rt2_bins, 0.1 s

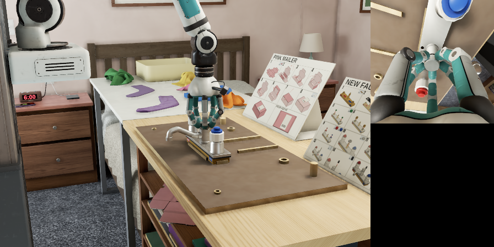R 513 -67 111, 0 0 -100, -76 65 0, 28, tips 0 -22 147, 21 -7 147, 13 17 148, -13 18 148, -22 -7 147. Base. Camera 3 -1258 457, 34 91 -26, 93 -35 -2

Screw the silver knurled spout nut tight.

0 128 128 128 128 128 88 234 128 130 128 131 127 128 126 126 128 130 126 129 128 128 128 128 128 128
